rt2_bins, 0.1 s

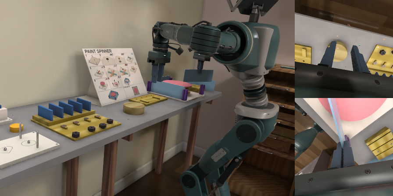R 344 -209 159, 0 0 -100, 89 -45 0, 2. L 280 382 179, 0 0 -100, -1 100 0, 34. Base. Camera -314 1342 389, 53 -81 -25, -81 -57 10

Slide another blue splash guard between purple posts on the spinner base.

0 125 138 128 128 128 142 255 128 128 128 128 128 128 177 128 128 128
